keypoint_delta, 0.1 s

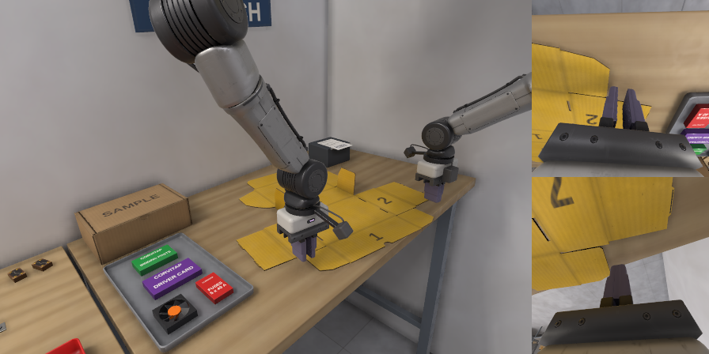R 421 423 797, 0 100 0, 86 0 50, 0. L 53 424 584, 0 100 0, -87 0 -50, 12. Base. Camera 1321, -3 39 92, 100 6 0

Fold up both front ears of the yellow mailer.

R499507500495501498503501502 L501507500510500506489500494 B500500500
